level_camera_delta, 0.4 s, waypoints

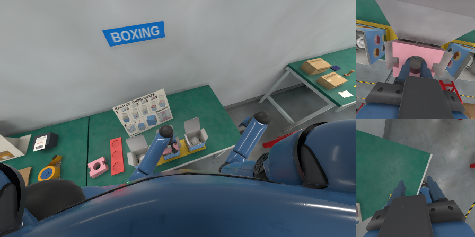R 455 734 345, 15 97 20, 73 3 -69, 60. L -65 800 250, -1 100 -1, 95 1 32, 29. Base. Camera 990, 0 87 50, 100 0 0

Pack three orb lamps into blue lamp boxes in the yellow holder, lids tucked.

R499500500 L502506501500500499506 B500500500
